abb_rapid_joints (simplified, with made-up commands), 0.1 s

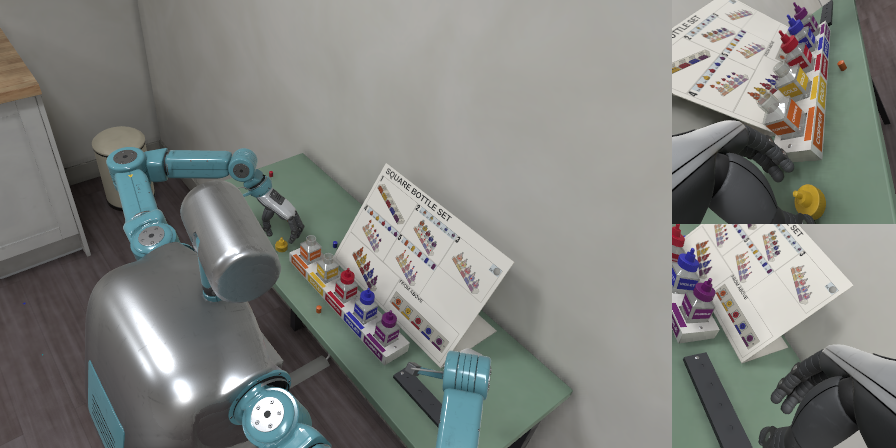R joints 125 88 -86 125 96 -76 17, 439 -341 153, -1 0 -100, 92 39 -1, 25, tips 15 27 124, 24 67 125, 6 66 125. L joints 113 85 -96 122 103 -57 -16, 449 306 51, -1 0 -100, -64 77 0, 47, tips 15 -16 125, 24 -78 126, 6 -77 126. Torso joints 198. Base. Camera -148 -657 1092, 47 58 -66, 81 -59 6
T_ROB_R: MoveAbsJ [125.4,88.2,-85.5,125.4,96.1,-75.8,17.0], v10, fine, tool0;
T_ROB_R: g_MoveTo 24.8;
T_ROB_R: Set_thumb [15.3,26.9,124.3];
T_ROB_R: Set_index [23.6,67.0,125.2];
T_ROB_R: Set_middle [6.4,66.4,125.0];
T_ROB_L: MoveAbsJ [113.2,85.4,-96.0,121.9,102.7,-57.2,-16.1], v10, fine, tool0;
T_ROB_L: g_MoveTo 47.0;
T_ROB_L: Set_thumb [15.5,-15.7,124.5];
T_ROB_L: Set_index [23.8,-77.9,125.9];
T_ROB_L: Set_middle [6.4,-77.5,125.5];
Set_torso [197.6];
Set_base [0.0,0.0,0.0];

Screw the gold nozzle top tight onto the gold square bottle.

T_ROB_R: g_MoveTo 25.1;
T_ROB_R: Set_thumb [15.3,26.5,124.6];
T_ROB_R: Set_index [23.6,67.2,125.3];
T_ROB_R: Set_middle [6.4,66.6,125.1];
T_ROB_L: MoveAbsJ [110.2,85.7,-97.6,122.9,99.5,-53.3,-16.0], v150, fine, tool0;
T_ROB_L: g_MoveTo 46.5;
T_ROB_L: Set_thumb [15.8,-15.9,124.6];
T_ROB_L: Set_index [23.8,-78.2,125.9];
T_ROB_L: Set_middle [5.9,-76.8,125.6];
